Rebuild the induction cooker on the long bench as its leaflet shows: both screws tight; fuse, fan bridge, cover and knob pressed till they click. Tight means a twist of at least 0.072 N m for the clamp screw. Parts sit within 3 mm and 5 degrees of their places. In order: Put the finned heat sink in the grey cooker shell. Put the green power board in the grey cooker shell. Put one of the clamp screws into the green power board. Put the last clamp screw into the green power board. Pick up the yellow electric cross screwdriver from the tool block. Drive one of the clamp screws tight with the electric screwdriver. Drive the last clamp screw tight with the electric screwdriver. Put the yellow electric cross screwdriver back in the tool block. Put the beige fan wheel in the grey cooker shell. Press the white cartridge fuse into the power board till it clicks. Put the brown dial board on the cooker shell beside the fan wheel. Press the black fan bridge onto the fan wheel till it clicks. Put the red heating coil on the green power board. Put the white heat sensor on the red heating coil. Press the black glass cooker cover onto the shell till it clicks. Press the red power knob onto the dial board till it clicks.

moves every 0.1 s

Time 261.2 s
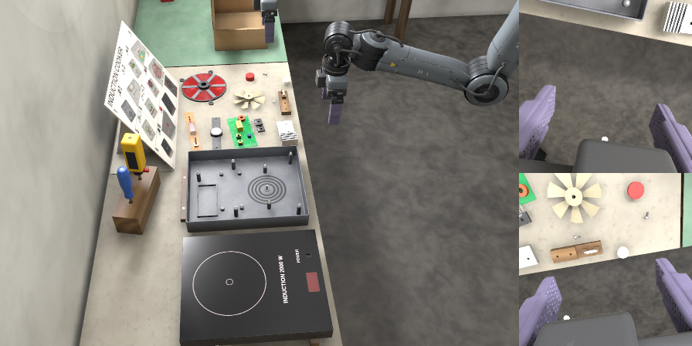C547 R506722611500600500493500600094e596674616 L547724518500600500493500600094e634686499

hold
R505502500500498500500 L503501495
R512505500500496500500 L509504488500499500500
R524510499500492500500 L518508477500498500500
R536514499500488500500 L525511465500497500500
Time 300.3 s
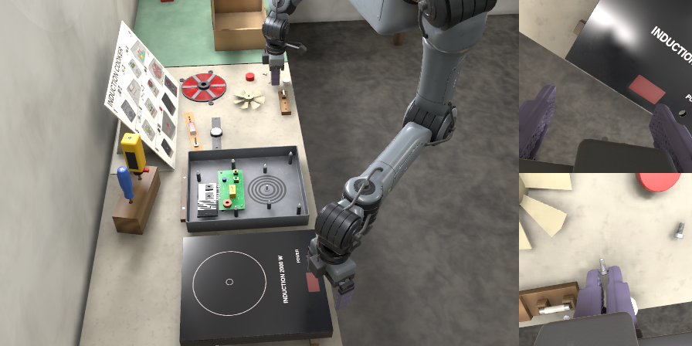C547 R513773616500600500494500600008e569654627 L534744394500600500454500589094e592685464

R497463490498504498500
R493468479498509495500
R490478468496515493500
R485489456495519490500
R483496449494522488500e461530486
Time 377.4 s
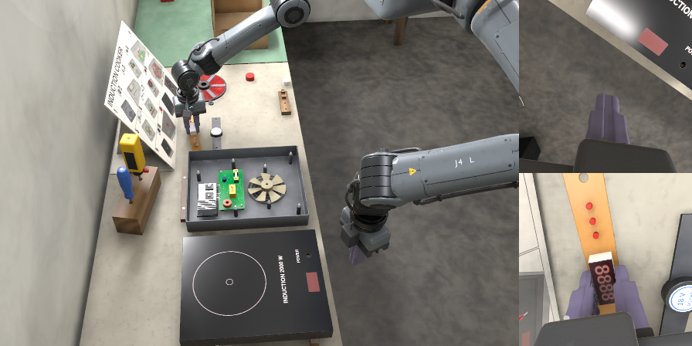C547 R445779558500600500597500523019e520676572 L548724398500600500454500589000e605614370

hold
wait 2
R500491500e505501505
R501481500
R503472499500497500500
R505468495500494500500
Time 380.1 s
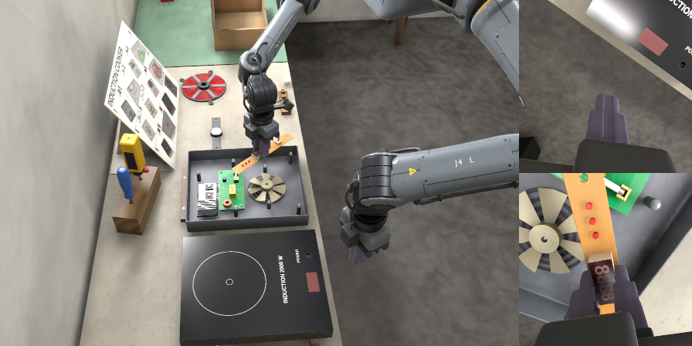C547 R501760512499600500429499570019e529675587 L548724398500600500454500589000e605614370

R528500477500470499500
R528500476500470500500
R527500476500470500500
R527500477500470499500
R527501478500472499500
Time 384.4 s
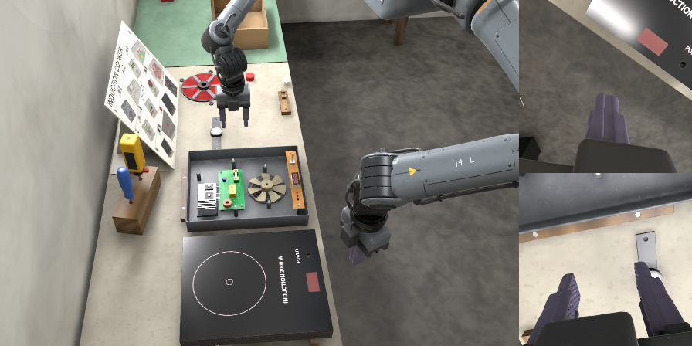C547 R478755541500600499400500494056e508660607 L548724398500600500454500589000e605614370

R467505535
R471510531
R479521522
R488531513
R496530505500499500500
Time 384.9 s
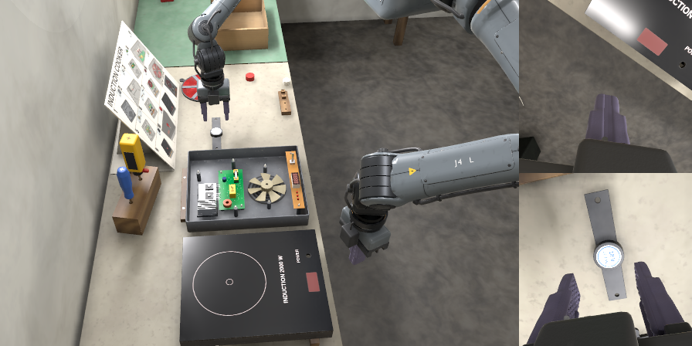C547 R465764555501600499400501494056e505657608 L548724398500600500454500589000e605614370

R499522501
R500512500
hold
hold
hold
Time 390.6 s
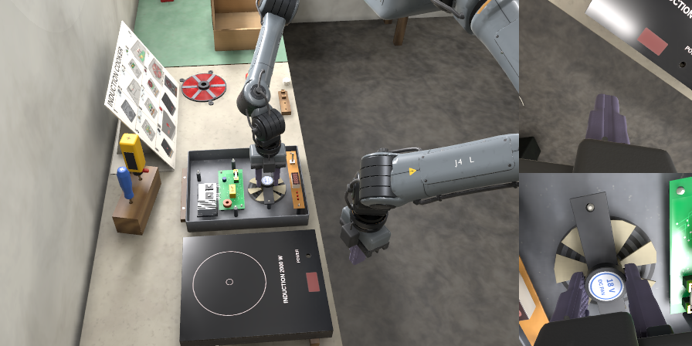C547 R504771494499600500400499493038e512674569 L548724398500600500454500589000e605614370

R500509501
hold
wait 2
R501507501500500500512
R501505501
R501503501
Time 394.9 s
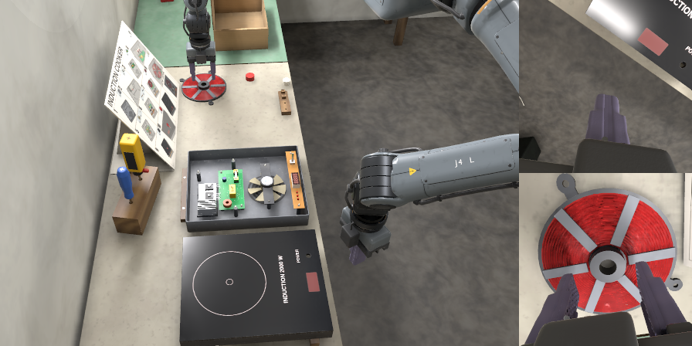C547 R451769616500600499400500494058e502645621 L548724398500600500454500589000e605614370

hold
hold
R499506499500499499500
R498511500
R498513499
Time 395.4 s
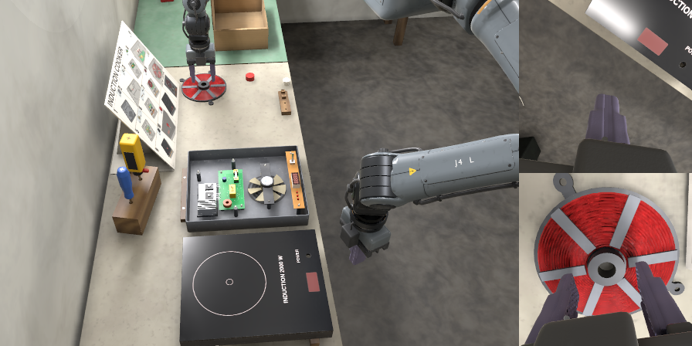C547 R450772616501600500400501493058e500647618 L548724398500600500454500589000e605614370

R500514500501500500500
R500512500
R500508500
hold
R500501500
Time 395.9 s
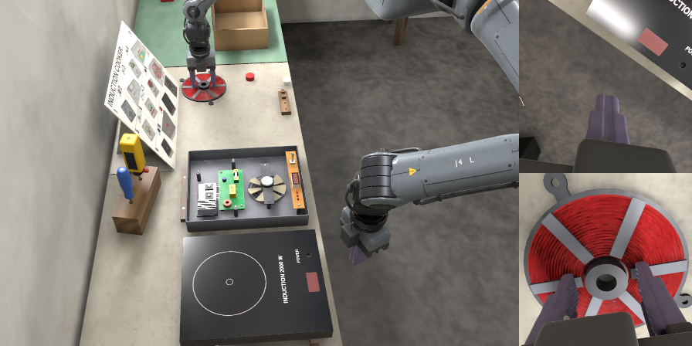C547 R450777616501600500400501493058e499651612 L548724398500600500454500589000e605614370

R500500499500500500460
R500500499500500500460
R500500501500500500460
hold
hold
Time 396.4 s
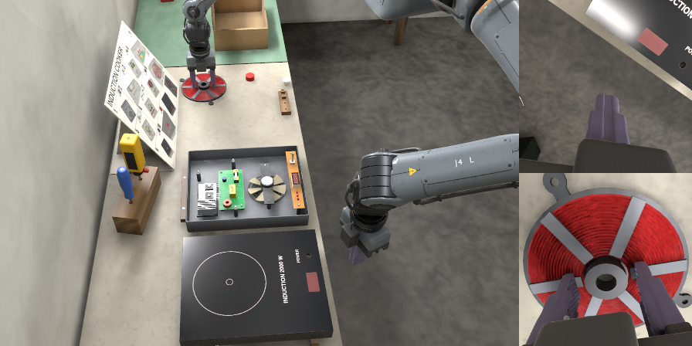C547 R450777616501600501400501493049e498651612 L548724398500600500454500589000e605614370

R500500499500500500460
R500500499500500500490
R500500500500500500490
R500500500500500500490
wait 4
R500491500
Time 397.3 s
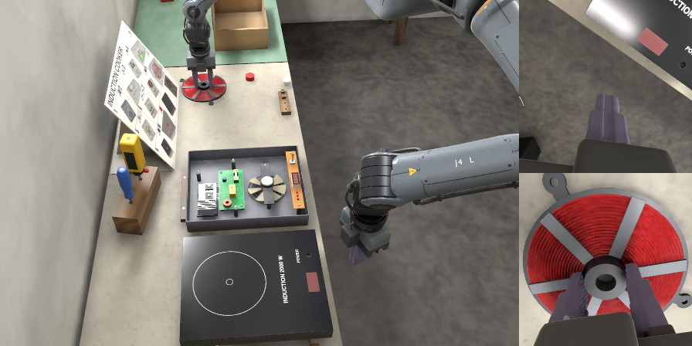C547 R450777616501600501400501493040e498651612 L548724398500600500454500589000e605614370

R500481499
R500471497
R501466488
R504473475
R507485464
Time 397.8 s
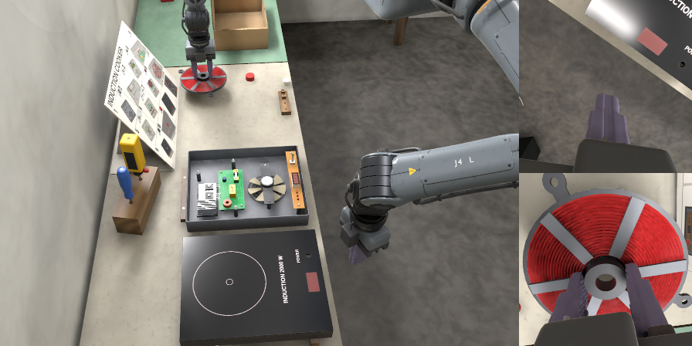C547 R452763608500600501400501493040e503642624 L548724398500600500454500589000e605614370

R509494455
R510497451e498505494
R510498449
R509499449
R509499449
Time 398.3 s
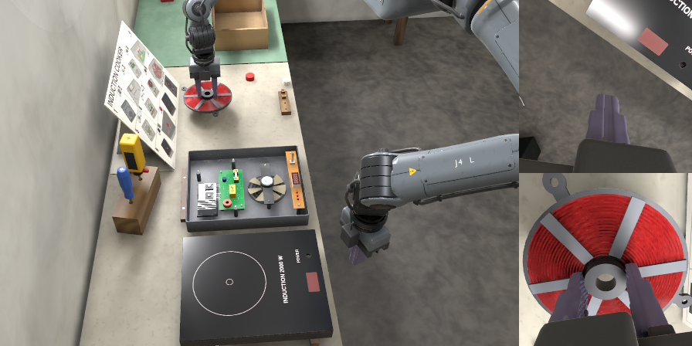C547 R457761581501600501400501493040e502646620 L548724398500600500454500589000e605614370

R510498450
R510498450
R510499449
R510499449
R510499450
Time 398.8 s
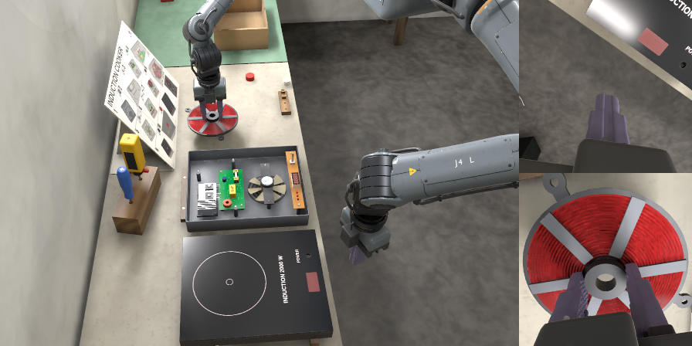C547 R463761553501600501400501493040e500655609 L548724398500600500454500589000e605614370

R510498450
R509498449
R509498449
R510499450
R510499450
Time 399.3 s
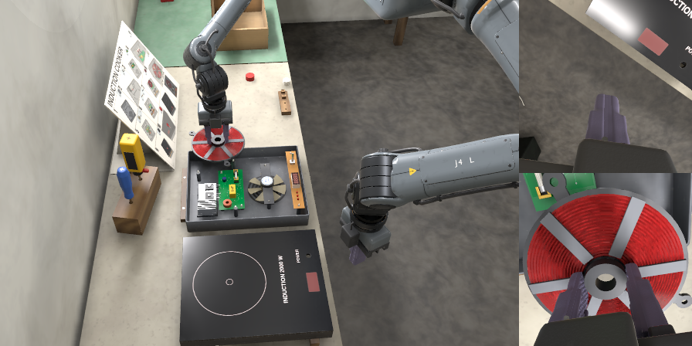C547 R468761525501600501400501493040e498663591 L548724398500600500454500589000e605614370

R510498449
R510498449
R510498450
R510499452
R509501456
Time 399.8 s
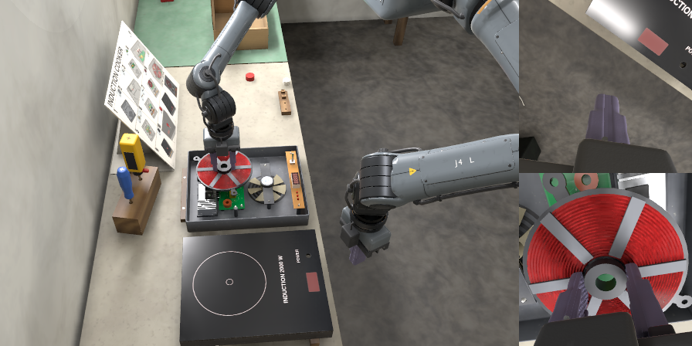C547 R474761497501600501400501493040e498667568 L548724398500600500454500589000e605614370

R505506472
R502510490
R500507500
hold
hold
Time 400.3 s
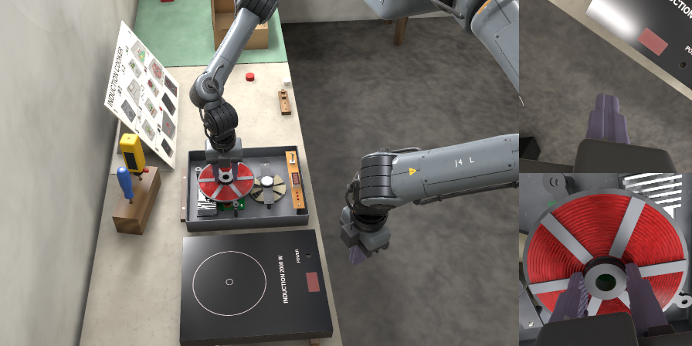C547 R475764492501600501400501493040e498667561 L548724398500600500454500589000e605614370

hold
R499503501
R498506501
R499507501
R500506500
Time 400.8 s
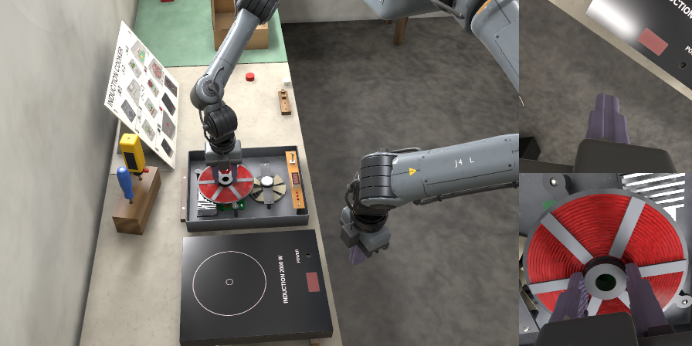C547 R475767493501600501400501493040e498667560 L548724398500600500454500589000e605614370

R500503500
hold
hold
R500501501500501500512
hold
hold
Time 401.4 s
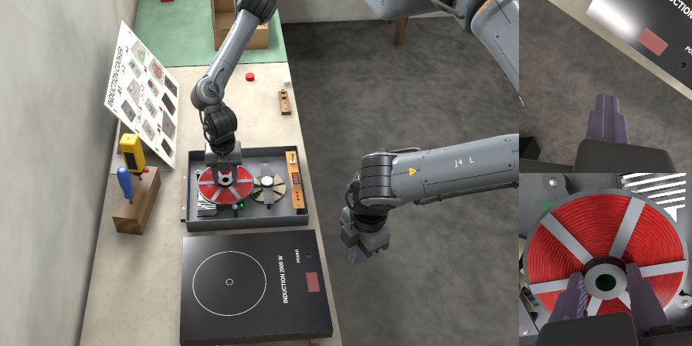C547 R475767493501600501400501494048e498667560 L548724398500600500454500589000e605614370

R500501500500500500500
hold
hold
R500500500
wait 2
R500491500
R500480500
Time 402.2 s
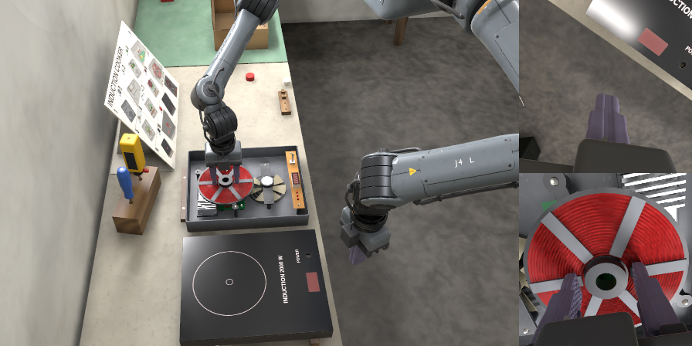C547 R475766493501600500400501493052e498667560 L548724398500600500454500589000e605614370

R500467500
R500459500e496498507
R499464500
R499476501
R501488500
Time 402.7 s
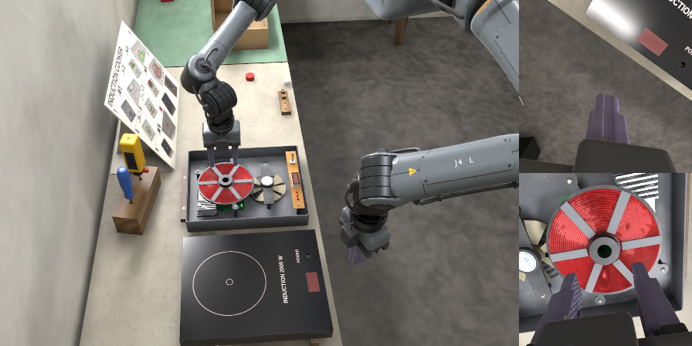C547 R474748493500600500400500493052e497666564 L548724398500600500454500589000e605614370

hold
hold
hold
B500501500
B498508497
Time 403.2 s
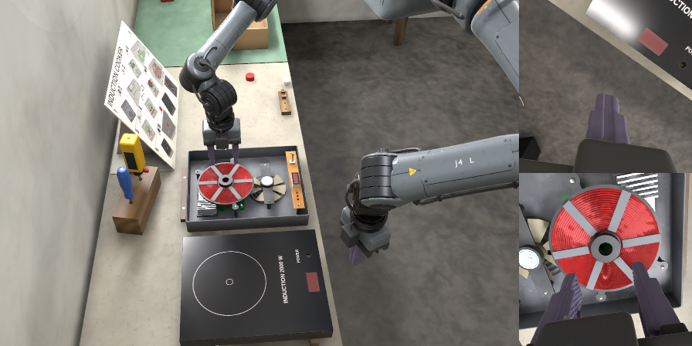C547 R475747493501600501400501494052e497666563 L548724398500600500454500589000e605614370

B494521491
B490535484
B487546479
B485552477
B485554476
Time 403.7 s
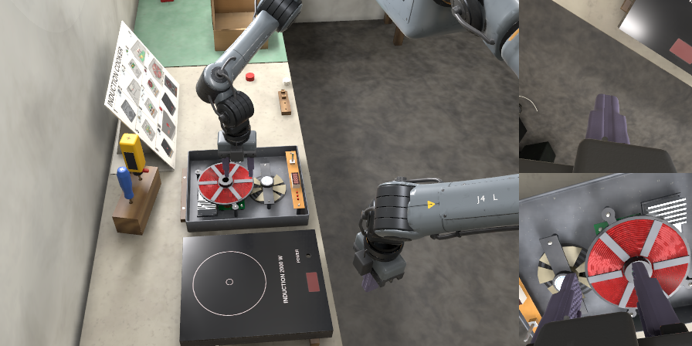C547 R486747480501600500400501501052e512666550 L553724380500600500460500592000e607614351

B486551477
B487544480
B490533486
B495519492
hold
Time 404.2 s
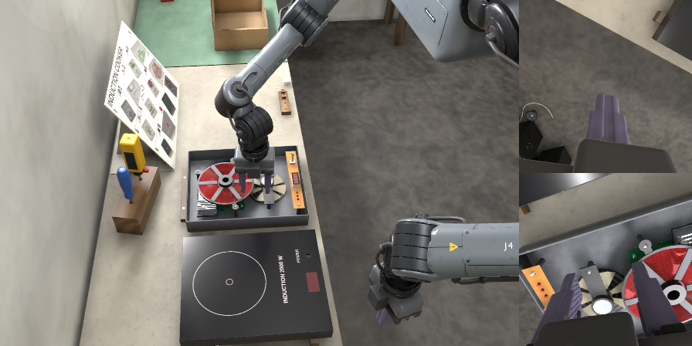C547 R496747467501600500400501506052e526666535 L556724364500600500466500594000e608614330

hold
hold
hold
R500500499
hold
hold
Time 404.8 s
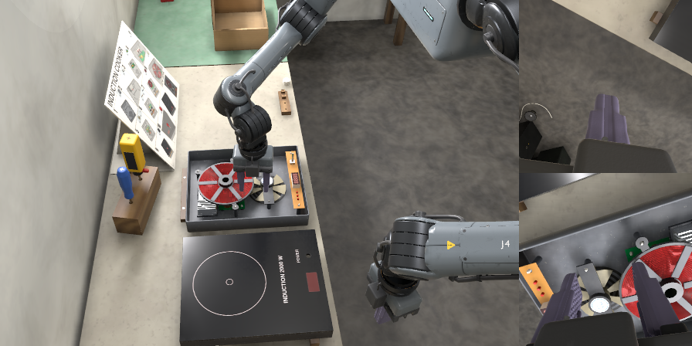C547 R495747469501600500400501506052e526666535 L556724365500600500466500594000e608614330

hold
R500502500 L500501500
R500507500e500507500 L500507500e500507500
R500515500e500516500 L500516500e500516500
R501521500e500521500 L500522501e500522500
R500522500e500521500 L500522500e500522500
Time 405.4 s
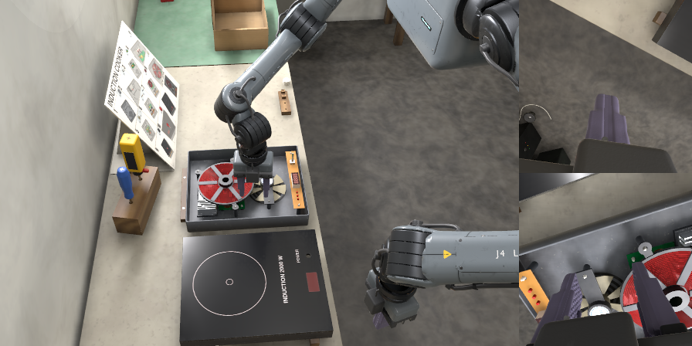C547 R495753469501600500400501506052e526672535 L556730365500600500466500594000e608620330

R500519500e500520500 L500518500e500518499
R500511500e500514500 L500511500e499511499
hold
hold
hold
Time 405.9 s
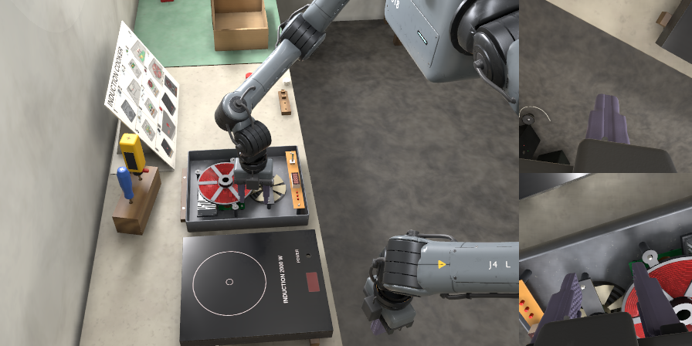C547 R495759469501600500400501506052e526678535 L556735365500600500466500594000e608625330

hold
hold
R502501509500501500492
R504502521
R507503536500502500500
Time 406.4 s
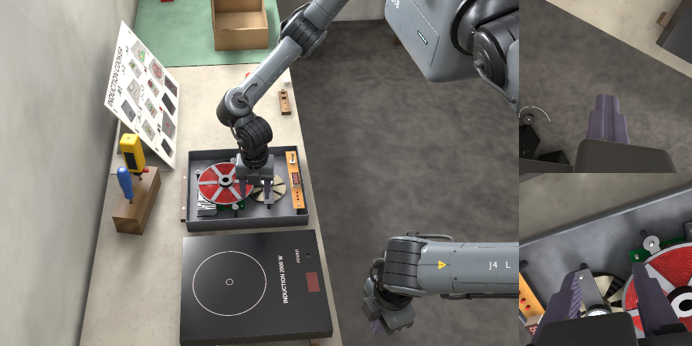C547 R496759475501600500400501507047e527678539 L556736365500600500466500594000e608625330

R509503547500504500500
R510504553500504500500
R510504554500504500500
R510504553500504500500
R510504553500504500500
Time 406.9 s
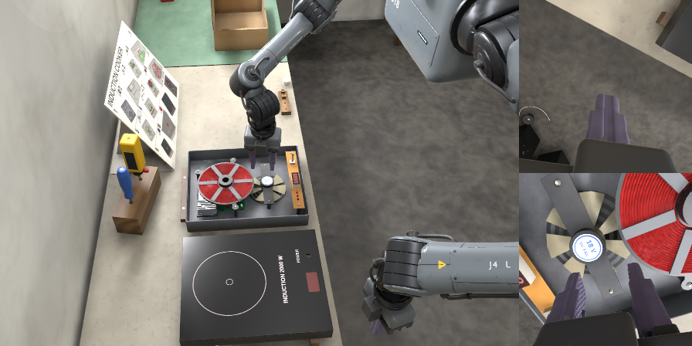C547 R501761504500600500401500515044e537676565 L556736365500600500466500594000e608625330

R510504554500504500500
R510503554500504500500
R510503554500504500500
R510504553500504500500
R510504553500504500500
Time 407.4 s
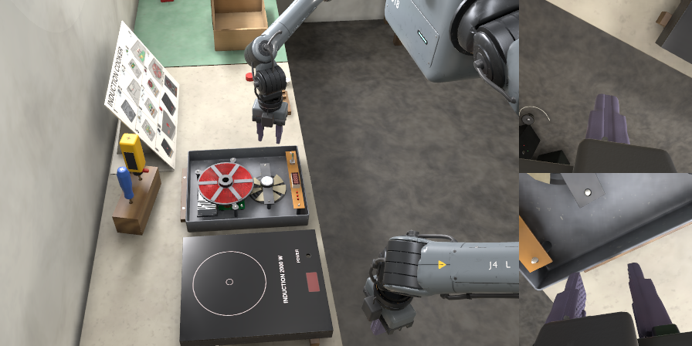C547 R507763534500600501403500523044e547666588 L556736365500600500466500594000e608625330

R510503554500504500500
R510503554500504500500
R510504553499504500500
R511504553499504500500
R510503554500504500500
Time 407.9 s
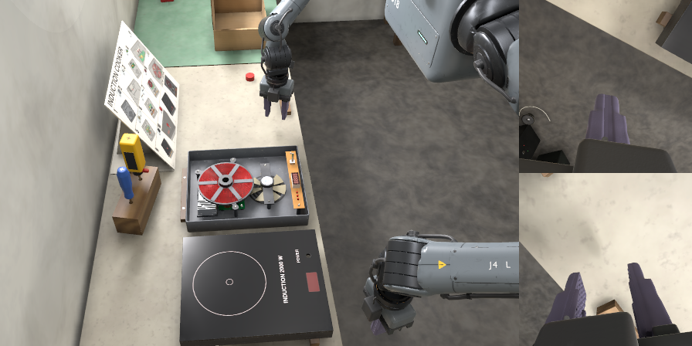C547 R513765563501600500405501530044e555649603 L556736365500600500466500594000e608625330

R510503554500504500500
R510503553500504501500
R510503554500504500500
R510503553500504500500
R510503553500504500500
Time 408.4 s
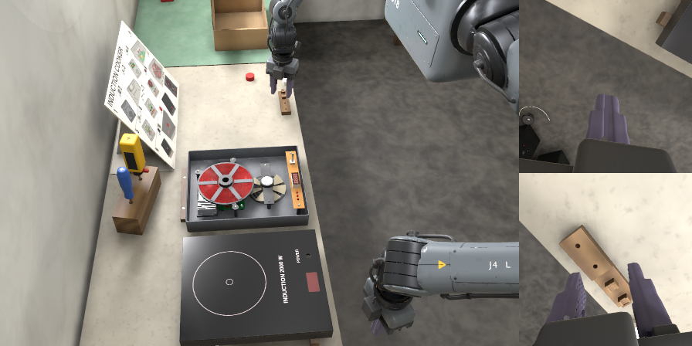C547 R518767593500600500407500537044e557636611 L556736365500600500466500594000e608625330

R511504554500504500500
R510504553500504501500
R509503550500504501500
R508502538500503500500
R505501525501502500500
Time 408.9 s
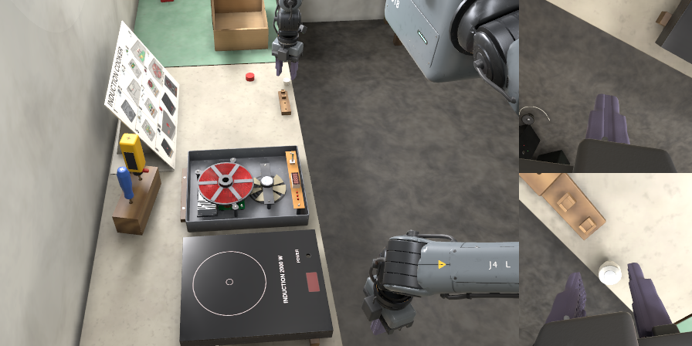C547 R523768619500600499410500544044e559632612 L556736365500600500466500594000e608625330

R502501512
hold
hold
hold
R500505499
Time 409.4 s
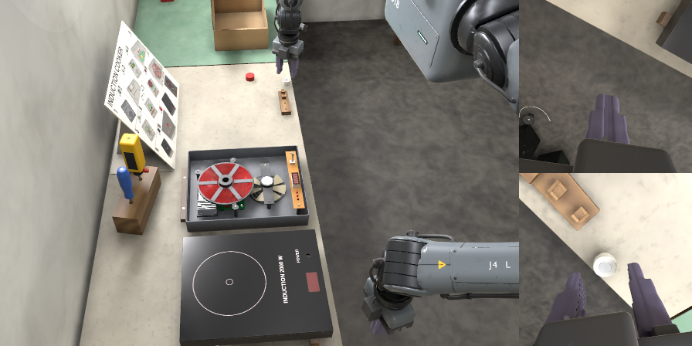C547 R523768620500600500410500544044e559632612 L556736365500600500466500594000e608625330

R500511499
R500515498500500499500
R500515499
R500512500500500500500
R501508500
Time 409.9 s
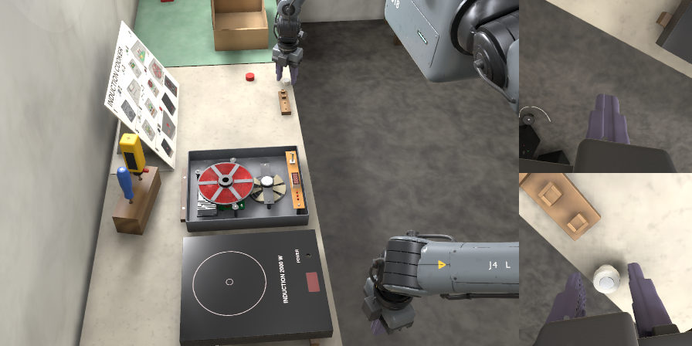C547 R523776620500600500410500544044e559640609 L556736365500600500466500594000e608625330

R500504500
hold
hold
R500500500500500500460
R500500500500500500460
R500500500500500500460
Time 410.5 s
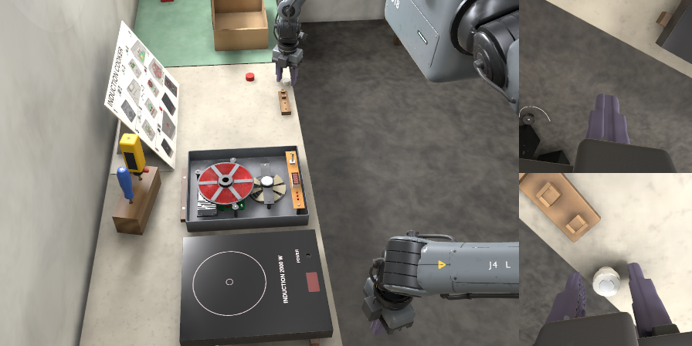C547 R523776620500600500410500544036e559642609 L556736365500600500466500594000e608625330

hold
R500500500500500500471
hold
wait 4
R500491500
R499482498
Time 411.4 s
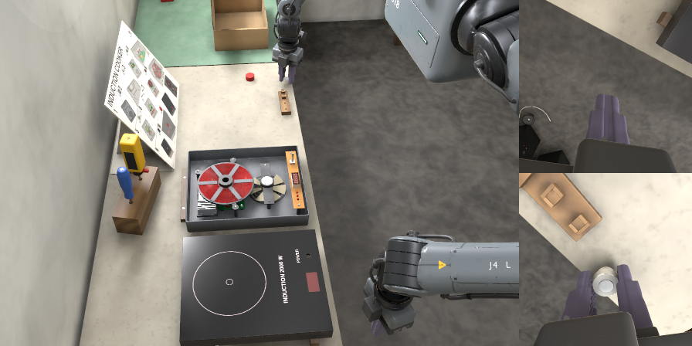C547 R523774620500600500410500544024e559640609 L556736365500600500466500594000e608625330

R495476490
R491476477
R486484463
R483493454
R481497450
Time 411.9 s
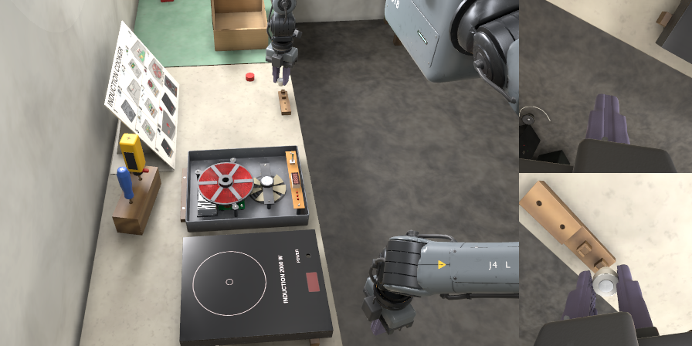C547 R517765602500600500410500544024e557632612 L556736365500600500466500594000e608625330

R481497450
R481497450
R481497450
R480497450
R480496450
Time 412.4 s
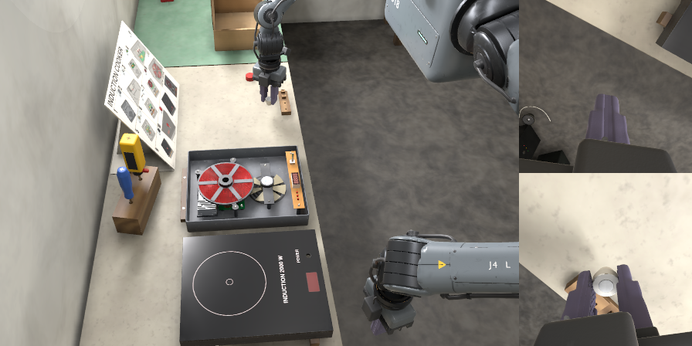C547 R506763574500600500410500544024e554644607 L556736365500600500466500594000e608625330

R481496450
R482497450
R481497450
R481497450
R481497451
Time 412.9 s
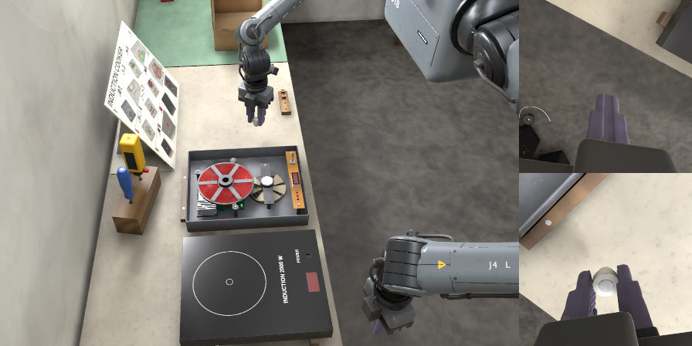C547 R495761547500600500410500544024e547659594 L556736365500600500466500594000e608625330

R481497450
R481496450
R480496450
R480497451
R481497450
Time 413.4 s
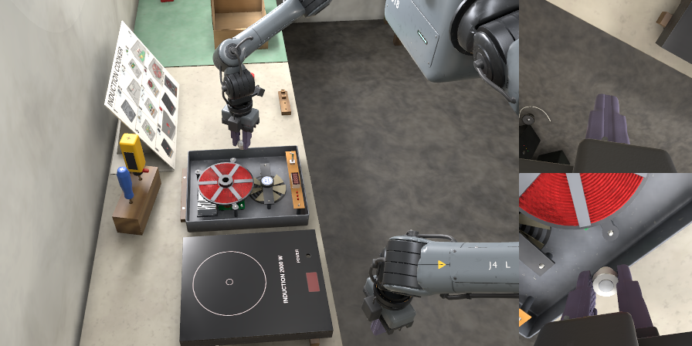C547 R485759519500600500410500544024e534670574 L556736365500600500466500594000e608625330

R482496450
R481496451
R481497452
R484499457
R490506473
